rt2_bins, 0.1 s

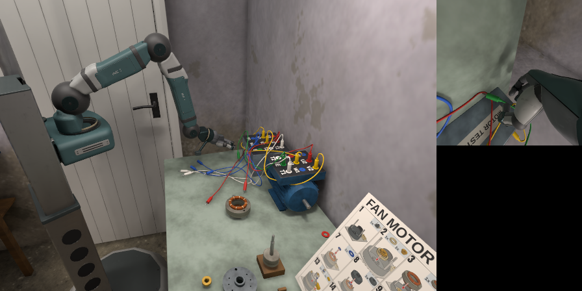R 625 -225 57, 51 -80 -32, 71 60 -38, 11, tips 17 29 106, 18 66 108, 6 43 74. Base. Camera -112 -967 657, 56 67 -49, 75 -66 -3

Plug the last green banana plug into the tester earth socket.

0 127 125 122 122 124 129 227 128 128 128 128 128 128 128 128 128 128 128 128
